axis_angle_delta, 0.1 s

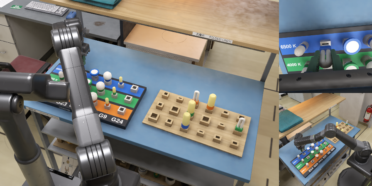R 635 397 979, 3 0 -100, -1 -100 0, 25. Base. Camera -411 -335 1997, 66 25 -71, 36 -93 1

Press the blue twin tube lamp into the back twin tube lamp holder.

position: 0.0 0.0 -0.3; gripper: 0.1
base: 0.0 0.0 0.0
